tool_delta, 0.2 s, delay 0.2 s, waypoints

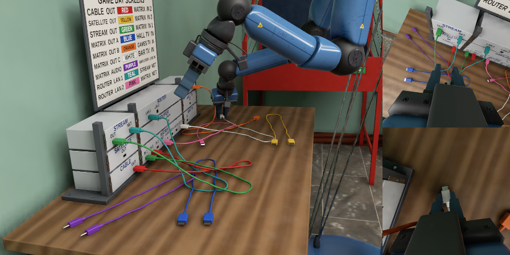R 100 424 1514, -10 87 49, 98 0 20, 19. L -32 193 912, -57 82 8, 14 0 99, 27. Base. Camera 446, -2 30 95, 100 6 0

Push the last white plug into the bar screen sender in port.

R501539436509501485481 L500501500500500500500 B500500500
